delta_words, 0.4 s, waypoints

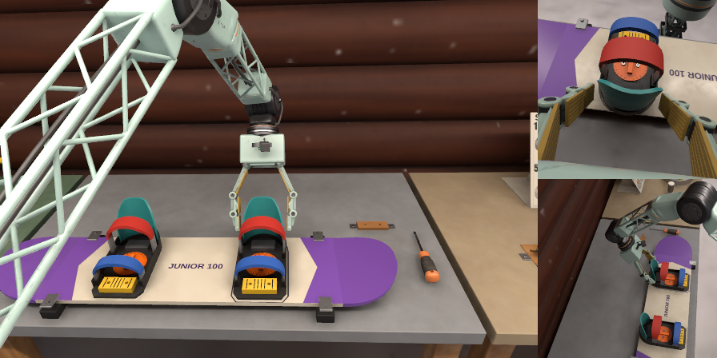R -35 624 813, -2 81 -58, -100 1 5, 124. Camera 717, -2 51 86, 100 3 0

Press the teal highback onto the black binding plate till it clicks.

R up 75 away 1 ccw 1
